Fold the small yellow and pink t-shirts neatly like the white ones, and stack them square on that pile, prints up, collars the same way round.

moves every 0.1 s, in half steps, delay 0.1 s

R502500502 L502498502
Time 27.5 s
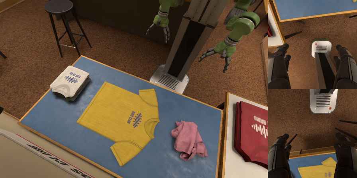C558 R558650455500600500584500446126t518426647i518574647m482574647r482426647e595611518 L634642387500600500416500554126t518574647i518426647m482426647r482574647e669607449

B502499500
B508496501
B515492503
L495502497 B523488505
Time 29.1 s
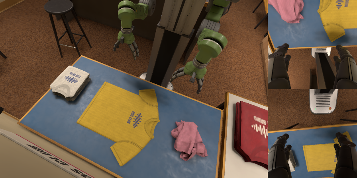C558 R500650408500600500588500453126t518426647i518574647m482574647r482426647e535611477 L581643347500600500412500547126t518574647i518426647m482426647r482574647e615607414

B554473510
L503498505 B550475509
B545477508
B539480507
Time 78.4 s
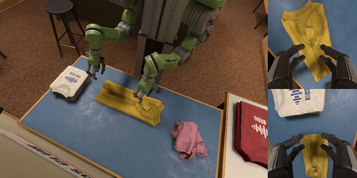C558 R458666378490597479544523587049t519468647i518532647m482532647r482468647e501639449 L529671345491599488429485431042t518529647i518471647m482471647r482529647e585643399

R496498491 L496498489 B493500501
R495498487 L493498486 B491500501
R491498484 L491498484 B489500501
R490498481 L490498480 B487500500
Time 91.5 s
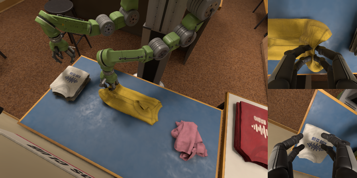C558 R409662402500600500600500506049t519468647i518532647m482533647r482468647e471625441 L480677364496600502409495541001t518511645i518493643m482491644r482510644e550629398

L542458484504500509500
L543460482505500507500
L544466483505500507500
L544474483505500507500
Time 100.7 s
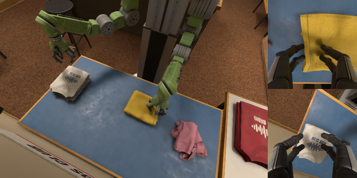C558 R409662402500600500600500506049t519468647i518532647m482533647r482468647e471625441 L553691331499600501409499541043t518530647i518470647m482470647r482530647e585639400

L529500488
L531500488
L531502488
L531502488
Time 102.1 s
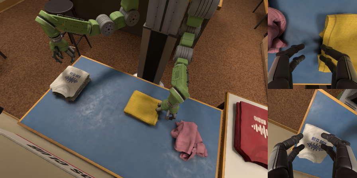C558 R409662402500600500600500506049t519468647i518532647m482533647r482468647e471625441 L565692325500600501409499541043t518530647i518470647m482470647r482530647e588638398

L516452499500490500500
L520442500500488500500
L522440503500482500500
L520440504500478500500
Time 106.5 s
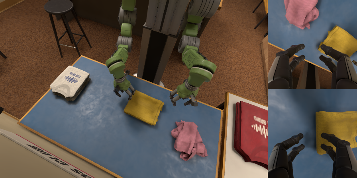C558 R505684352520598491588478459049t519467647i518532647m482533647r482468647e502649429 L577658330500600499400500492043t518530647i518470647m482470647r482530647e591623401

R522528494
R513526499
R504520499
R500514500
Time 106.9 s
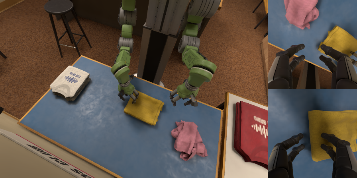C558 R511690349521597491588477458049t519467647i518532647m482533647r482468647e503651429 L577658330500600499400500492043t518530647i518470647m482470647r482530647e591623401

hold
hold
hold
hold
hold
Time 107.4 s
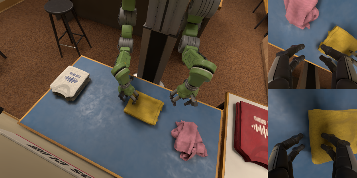C558 R511692349522597490588476458049t519467647i518532647m482533647r482468647e503652429 L577658330500600499400500492043t518530647i518470647m482470647r482530647e591623401

R497500504
hold
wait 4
R500500502
R502502502
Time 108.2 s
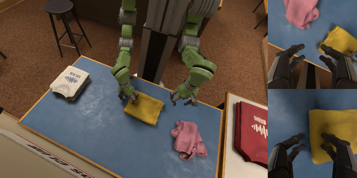C558 R511692349522597490588476458049t519467647i518532647m482533647r482468647e503652430 L577658330500600499400500492043t518530647i518470647m482470647r482530647e591623401

hold
R500500502
R500500502
R500502502
hold
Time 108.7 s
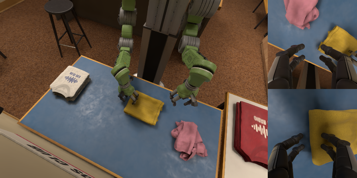C558 R511693349522597490588476458049t519467647i518532647m482533647r482468647e503652430 L577658330500600499400500492043t518530647i518470647m482470647r482530647e591623401

hold
R500500502
R500502502
hold
hold
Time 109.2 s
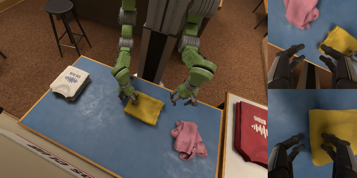C558 R511693349522597490588476458049t519467647i518532647m482533647r482468647e503652430 L577658330500600499400500492043t518530647i518470647m482470647r482530647e591623401

R502500502
Rm500499500
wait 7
Rt500501500i500499500m500498500r500502500
R502500500t500505499i500493499m500493499r500507499
Rt500503500i500497500m500497500r500503500
R502500500t500505500i500493499m500493499r500507499
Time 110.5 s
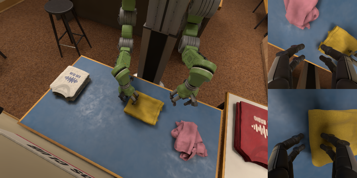C558 R511694349522597490588476458043t519470646i518529646m482529646r482471646e503652430 L577658330500600499400500492043t518530647i518470647m482470647r482530647e591623401

R502500500t500500501i500500501m500500501r500501500
R504500501t500502500i500497500m500497500r500504500
R504500501t500506498i500491498m500491498r500509498
R504500501t500501500i500499500m500499500r500500501
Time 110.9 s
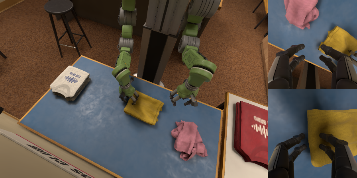C558 R512694349522597490588476458038t519472647i518527646m482526647r482475646e503652429 L577658330500600499400500492043t518530647i518470647m482470647r482530647e591623401

R502500500t500504499i500495499m500494499r500505499
R502500500t500500501i500502501m500501501r500497501
R504500501t500503500i500495499m500494499r500506499
R504500501t500499501i500501501m500501501r500499501
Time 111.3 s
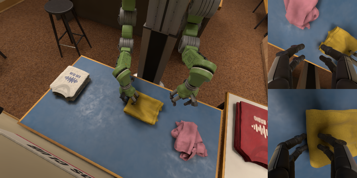C558 R512694348522597490588476458030t519476646i518523646m482522646r482478646e504652429 L577658330500600499400500492043t518530647i518470647m482470647r482530647e591623401

R504500501t500501500m500501500
R504500501t500505499i500494499m500493498r500506498
R504500499t500513496i500483494m500482494r500518493
Rt500520492i500472488m500472488r500528487
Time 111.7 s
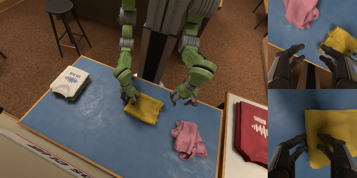C558 R513694348522597490588476458024t519479646i518519646m482519645r482482646e504652429 L577658330500600499400500492043t518530647i518470647m482470647r482530647e591623401

R502500500t500521491i500471486m500471486r500528486
R502500500t500514494i500481491m500479490r500520491
R502500500t500512496i500484493m500481492r500517493
R504502501t500511496i500485493m500482492r500516493
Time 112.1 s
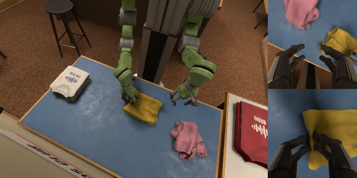C558 R514694347522597490588476458004t519488643i518508642m482510643r482492642e504652429 L577658330500600499400500492043t518530647i518470647m482470647r482530647e591623401

Rt500513494i500482491m500479490r500519491
R502500500t500513495i500482492m500480491r500518492
R502500500t500517492i500477488m500475487r500523488
R504502501t500518491i500475486m500473485r500525486
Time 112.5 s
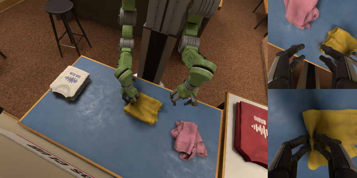C558 R514694347522597490588476458004t519489644i518509643m482509644r482492643e504652428 L577658330500600499400500492043t518530647i518470647m482470647r482530647e591623401

R504502501t500521489i500472483m500470482r500529483
R504502501
Ri500471483
R502502500m500469481r500530482
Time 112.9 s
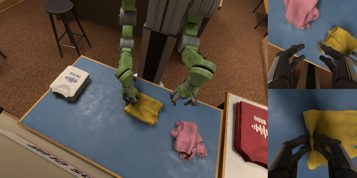C558 R515694347522597490588476458003t519489644i518508643m482509644r482492643e504651428 L577658330500600499400500492043t518530647i518470647m482470647r482530647e591623401

R504502501
R504502501
hold
R502502502
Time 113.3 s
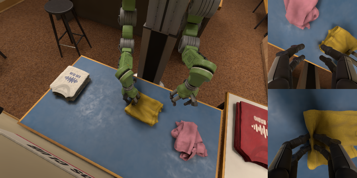C558 R516694347522597490588476458003t519489644i518508643m482509644r482492643e505651428 L577658330500600499400500492043t518530647i518470647m482470647r482530647e591623401

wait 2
R500494502
R502490502
R502480502t500521489
R504472501
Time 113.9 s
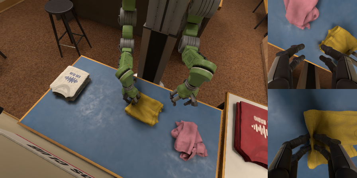C558 R516693347521597490588476458003t519489644i518508643m482509644r482492643e505651428 L577658330500600499400500492043t518530647i518470647m482470647r482530647e591623401

R504466499i500471482
R506464499
R506460499
R508460500
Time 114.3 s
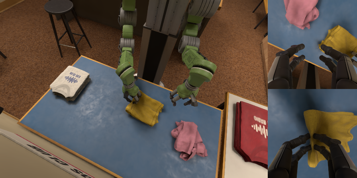C558 R517687346522597490588476458003t519489644i518508643m482509644r482493643e505650426 L577658330500600499400500492043t518530647i518470647m482470647r482530647e591623401

R511458498
R513456495502500502500
R518454492503500505500
R522452490503500507500
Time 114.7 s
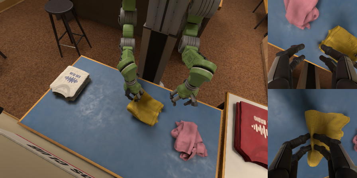C558 R519678345521597490588477458003t519489644i518508643m482509644r482493643e506647423 L577658330500600499400500492043t518530647i518470647m482470647r482530647e591623401

R525450489503500507500
R525448489503500507500
R518446492503500507500
R513446497503498507500t499522488
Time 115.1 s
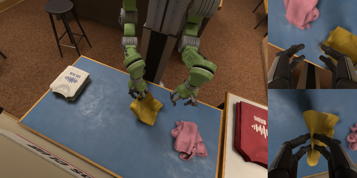C558 R524668342516598492589482458003t519489644i518508643m482509644r482493643e509640417 L577658330500600499400500492043t518530647i518470647m482470647r482530647e591623401

R505444497504496509500
R500442498505494513500
R496438497507492516500
R495436495507492516500
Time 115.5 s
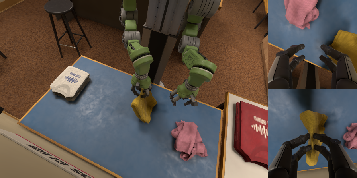C558 R526657341509600496591490460003t518489644i518508643m482509644r482492643e512626414 L577658330500600499400500492043t518530647i518470647m482470647r482530647e591623401

R493438492505492515500
R489444492505490515500
R485452493505486515500
R483458494503482515500t500522488
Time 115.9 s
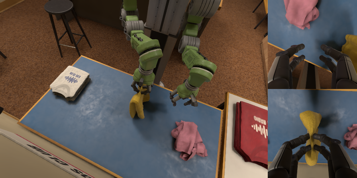C558 R524644339498600501594502465003t518489645i518508643m482509644r482492644e514609410 L577658330500600499400500492043t518530647i518470647m482470647r482530647e591623401

R474464497501476515500
R464466498501472513500
R451468502502472511500m500469481
R442470504501472513500
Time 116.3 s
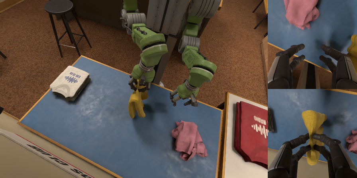C558 R518636338487599502597513481003t519489645i518508643m482509644r482492644e514599409 L577658330500600499400500492043t518530647i518470647m482470647r482530647e591623401

R433476508501472513500
R429480508501472513500
R439484508500476510500e482504508
R456490507501484506500e487510505
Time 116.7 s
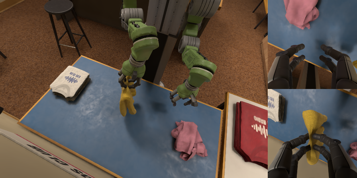C558 R505631338479598499598521502002t519489645i518508643m482509644r482492644e511595412 L577658330500600499400500492043t518530647i518470647m482470647r482530647e591623401

R474494505501492504500e492506500
hold
hold
hold
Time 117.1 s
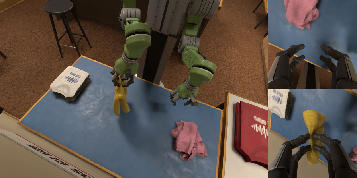C558 R498630339476597498597524509002t519489645i518508643m482509644r482492644e509596412 L577658330500600499400500492043t518530647i518470647m482470647r482530647e591623401

hold
hold
hold
hold
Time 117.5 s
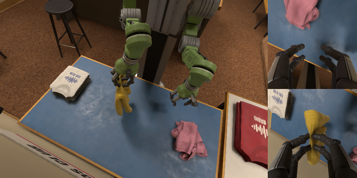C558 R498630339476597498597524509002t519489645i518508643m482509644r482492644e509596412 L577658330500600499400500492043t518530647i518470647m482470647r482530647e591623401

hold
hold
hold
hold
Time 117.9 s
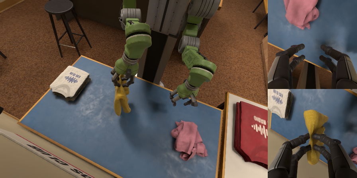C558 R498630339476597498597524509002t519489645i518508643m482509644r482492644e509596412 L577658330500600499400500492043t518530647i518470647m482470647r482530647e591623401

hold
hold
hold
hold
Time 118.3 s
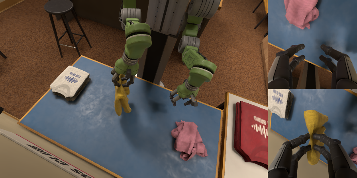C558 R498630339476597498597524509002t519489645i518508643m482509644r482492644e509596412 L577658330500600499400500492043t518530647i518470647m482470647r482530647e591623401

hold
hold
hold
hold
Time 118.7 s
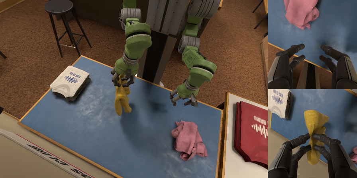C558 R498630339476597498597524509002t519489645i518508643m482509644r482492644e509596412 L577658330500600499400500492043t518530647i518470647m482470647r482530647e591623401

R483498503500494500500
R464496505498488502500
R443494506498482502500
R429494508499478504500
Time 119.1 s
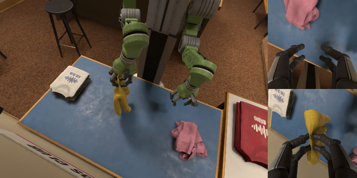C558 R495630339476597496596525513002t519489645i518508643m482509644r482492644e508597413 L577658330500600499400500492043t518530647i518470647m482470647r482530647e591623401

R421494508499476506500
R421494508497476505500
R423494508497476505500
R425494509497476505500
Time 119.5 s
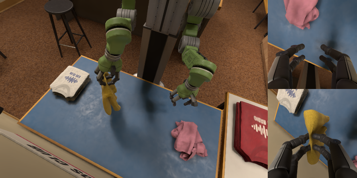C558 R479629340474596491592527529002t519489645i518508643m482509644r482492644e502600416 L577658330500600499400500492043t518530647i518470647m482470647r482530647e591623401

R427494509499476504500
R427496509499476504500
R427496509497476505500
R428498511497476505500
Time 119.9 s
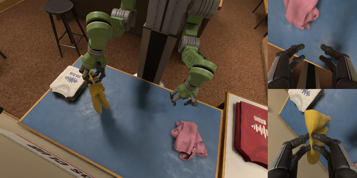C558 R463628341474595485585530544002t519489645i518508643m482509644r482492644e495601418 L577658330500600499400500492043t518530647i518470647m482470647r482530647e591623401

R428498511497476505500
R430498512497476504500
R430498512499478504500
R432498512499480504500
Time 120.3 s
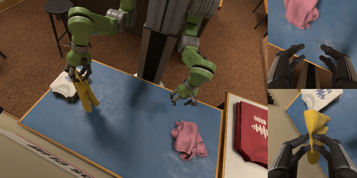C558 R448628342474594479575533557002t519489645i518508643m482509644r482492644e489604420 L577658330500600499400500492043t518530647i518470647m482470647r482530647e591623401

R432498512498480502500
R432500512498480502500
R432500512498480502500
R436502513498480502500
